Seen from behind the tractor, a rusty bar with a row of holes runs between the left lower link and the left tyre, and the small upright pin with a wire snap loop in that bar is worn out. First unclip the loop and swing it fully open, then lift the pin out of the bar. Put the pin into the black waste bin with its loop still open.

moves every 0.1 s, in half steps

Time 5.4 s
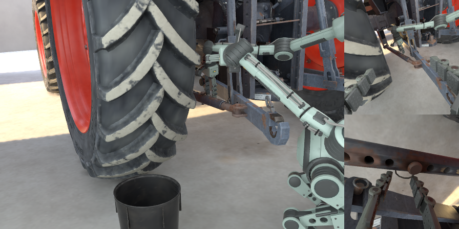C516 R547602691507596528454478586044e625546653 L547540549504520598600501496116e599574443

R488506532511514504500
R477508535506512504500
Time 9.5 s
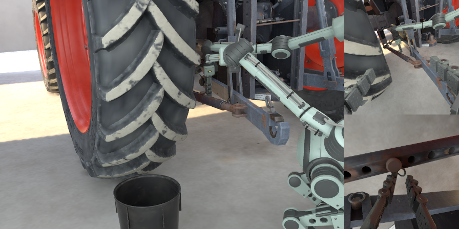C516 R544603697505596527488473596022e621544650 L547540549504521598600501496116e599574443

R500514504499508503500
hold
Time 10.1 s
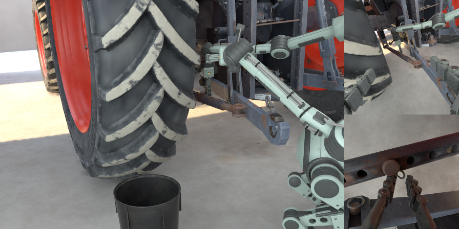C516 R544605698504596526492474596022e620544649 L547540549504521598600501496116e599574443

R487498506502514504500
R486498502
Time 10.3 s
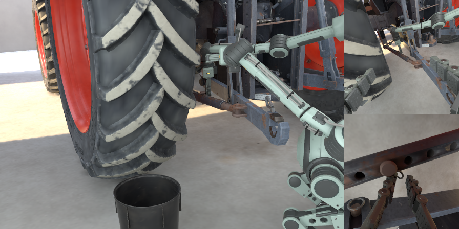C516 R544605699506596526497474596022e618542648 L547540549504521598600501496116e599574443

hold
R487496501502502504500
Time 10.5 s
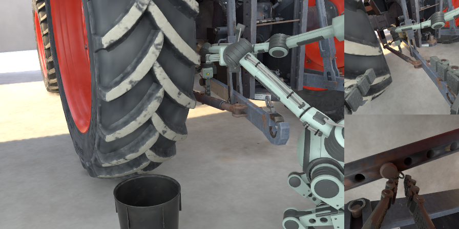C516 R543605698506596526497474597008e618542647 L547540549504521598600501496116e599574443

hold
hold
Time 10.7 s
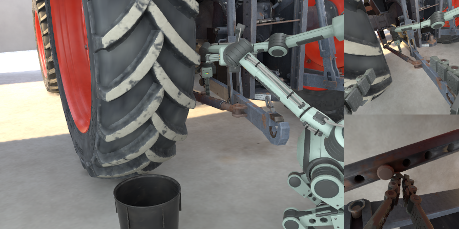C516 R543605699505596526498474597004e617541647 L547540549504521598600501496116e599574443

R497500499
hold
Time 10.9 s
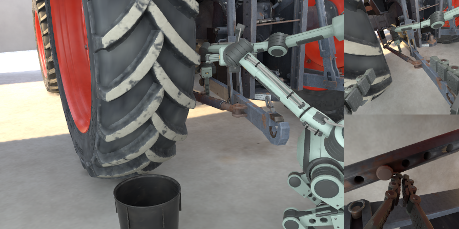C516 R542605699505596526499474597003e617541647 L547540549504521598600501496116e599574443

hold
R500496500
R499490503
R500486504
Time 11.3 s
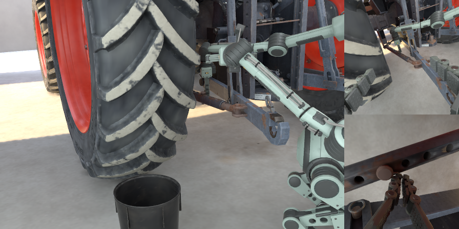C516 R542604699505596526499474597003e617540647 L547540549504521598600501496116e599574443

R500482504
R502478504504496500500
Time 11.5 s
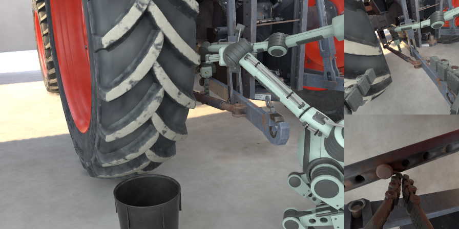C516 R542604699505596526498474597003e617540647 L547540549504521598600501496116e599574443

R504476505505492497500
R505474502506488495500
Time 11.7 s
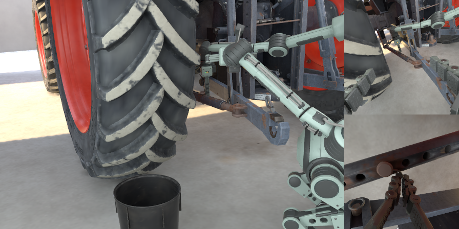C516 R542603699505596527495473596003e618541648 L547540549504521598600501496116e599574443

R506470499507486492500
R503478497505490496500
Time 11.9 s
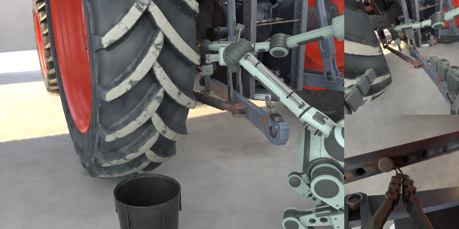C516 R543600699506595531489470595002e619542649 L547540549504521598600501496116e599574443

R498490496500496500500
hold
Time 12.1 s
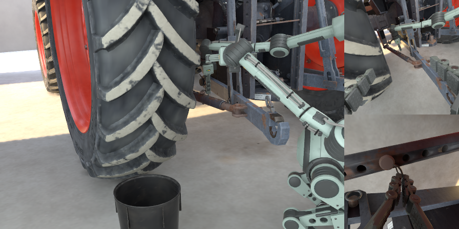C516 R544600699507595532487469594002e619542649 L547540549504521598600501496116e599574443

hold
R498488490502492499500
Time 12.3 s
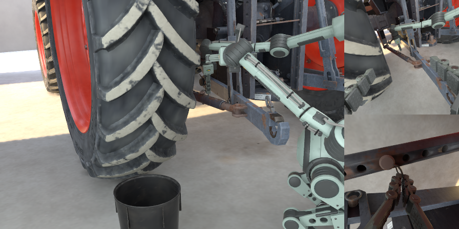C516 R544600699507595532487469594002e619542649 L547540549504521598600501496116e599574443

R498482486507484497500
R495480480511478495500
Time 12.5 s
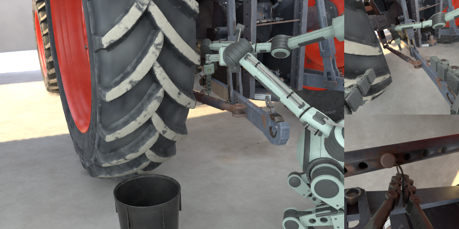C516 R544598698507593536481466592002e621544651 L547540549504521598600501496116e599574443

R492480473511476495500
R489482467509478496500
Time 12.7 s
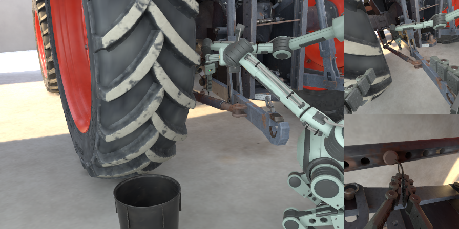C516 R545596698507590542473461588002e623545652 L547540549504521598600501496116e599574443

R487484462507480497500e510504507
R481488458504486500500
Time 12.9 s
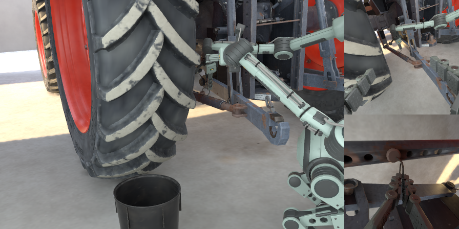C516 R545594696506588548467457584002e625545653 L547540549504521598600501496116e599574443

R477492455502490504500
R472496453499492507500
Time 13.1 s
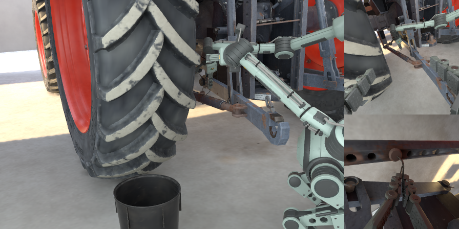C516 R545592695506586551465454581003e625546653 L548540548504520598600501496116e600574443

R469500453499492507500
R466504454
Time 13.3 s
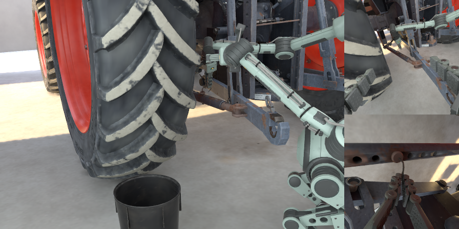C516 R544590692505585553464452580003e625546653 L548540548504520598600501496116e600574443

R462510456494496507500
R465514461
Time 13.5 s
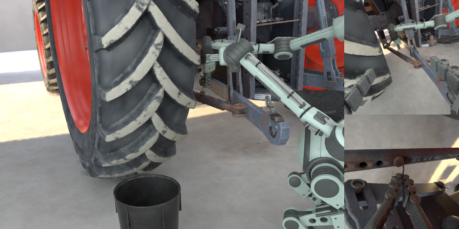C516 R541589688503585553464452580003e623546651 L548540548504520598600501496116e600574443

R472516473
R481516482
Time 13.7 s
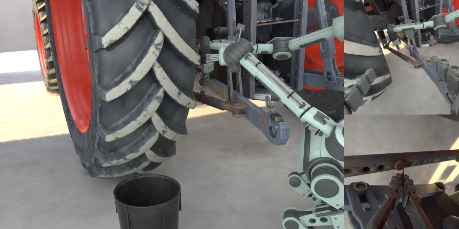C516 R539589686504585553465452580002e621545650 L548540548504520598600501496116e600574443

hold
hold
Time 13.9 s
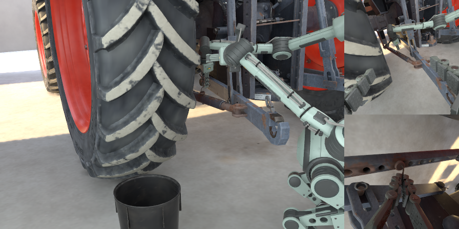C516 R539589686504585553465451580002e621545649 L548540548504520598600501496116e600574443

R494500492
R504482498
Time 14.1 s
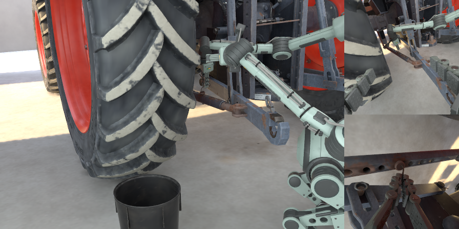C516 R539589686503585553465452580002e622546650 L547540549504521598600501496116e600574443

R507464501
R504448498
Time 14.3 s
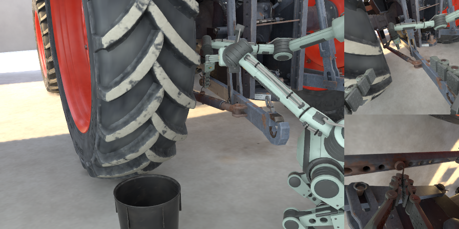C516 R540589687501586550464453581002e624546652 L547540549504521598600500496116e599574443

R500430496
R499424494e490464507
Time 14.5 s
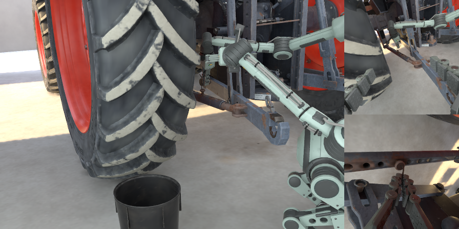C516 R540585687501587550464454581002e624545652 L547540549504521598600500496116e599574443

R498408492
R498412492
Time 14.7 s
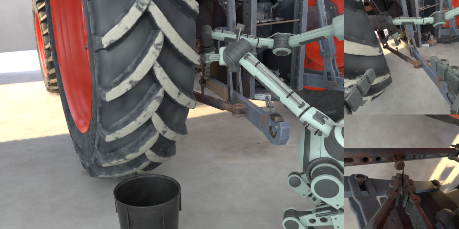C516 R540574686501586551464452580002e623540653 L547540549504520598600501496116e599574443

R498454496
R498470501
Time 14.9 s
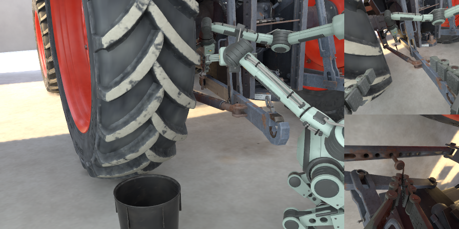C516 R539569685501586551464453580002e621537653 L547540549504521598600501496116e600574443

R497478499
R499492498
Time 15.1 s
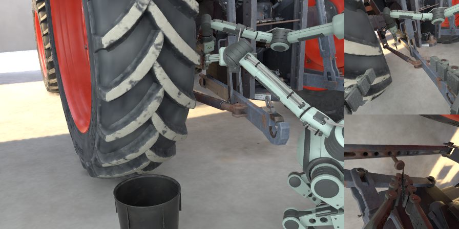C516 R539566685501586551464453581002e621536653 L547540549504520598600501496116e600574443

hold
hold
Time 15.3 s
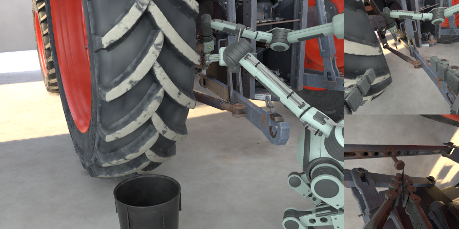C516 R539566685501586551464453580002e621536653 L547540549504521598600501496116e599574443

R507496481503494501500
R516488458506486504500
